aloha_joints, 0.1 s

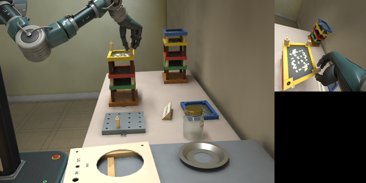R joints 44 34 -31 95 59 -79 -10, 597 -123 265, 0 1 -100, 72 69 1, 21, tips 14 29 124, 24 65 125, 6 65 124, -10 42 57, -22 41 52. Torso joints 671. Base. Camera 604 -1280 469, 1 94 -33, 100 -3 -4
[0.768, 0.596, -0.544, 1.664, 1.027, -1.383, -0.180, 0.22, 0.014, 0.029, 0.124, 0.024, 0.065, 0.125, 0.006, 0.065, 0.124, -0.010, 0.042, 0.057, -0.022, 0.041, 0.052, 0.671, 0.000, 0.000, 0.000]

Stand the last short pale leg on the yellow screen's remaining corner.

[0.794, 0.638, -0.509, 1.687, 1.081, -1.432, -0.186, 0.24, 0.014, 0.028, 0.124, 0.023, 0.066, 0.125, 0.006, 0.066, 0.125, -0.010, 0.041, 0.062, -0.021, 0.040, 0.056, 0.671, 0.000, 0.000, 0.000]
